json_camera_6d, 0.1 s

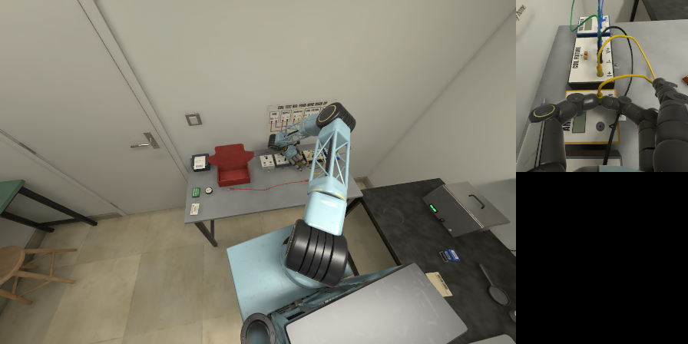R 313 -116 1279, 75 28 61, 12 84 -53, 3, tips 0 -17 161, 30 95 177, 0 9 161, -30 99 175. Camera 1027, 0 -60 -80
{"arm": {"position": [0.313, -0.116, 1.279], "rotation": [0.657, -0.463, -0.595, 0.115, 0.842, -0.528], "gripper": 0.003, "thumb": [0.000, -0.017, 0.161], "index": [0.030, 0.095, 0.177], "middle": [0.000, 0.009, 0.161], "ring": [-0.030, 0.099, 0.175]}}

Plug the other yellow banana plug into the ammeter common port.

{"arm": {"position": [0.313, -0.111, 1.283], "rotation": [0.658, -0.466, -0.592, 0.115, 0.839, -0.532], "gripper": 0.000, "thumb": [0.000, 0.004, 0.146], "index": [0.030, 0.095, 0.177], "middle": [0.000, -0.017, 0.141], "ring": [-0.030, 0.099, 0.175]}}
